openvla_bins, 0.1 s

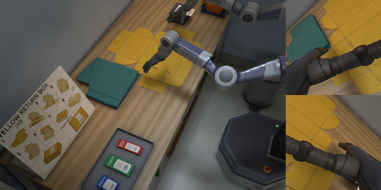R 248 -439 1748, 23 68 70, -87 -18 46, 96, tips 122 1 32, 25 137 105, 4 153 102, -16 138 105, -33 115 95. L 103 -130 1481, 34 69 64, 84 10 -54, 96, tips 122 -1 31, 25 -136 105, 4 -153 102, -17 -137 105, -33 -114 95. Base. Camera 2008, -1 -61 -79

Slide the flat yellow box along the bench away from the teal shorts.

128 128 128 128 128 128 255 128 128 128 128 128 128 128 128 128 128 128 128 128 128 128 122 128 131 128 129 127 255 128 128 128 128 128 128 128 128 128 128 128 128 128 128 128 128 128 128
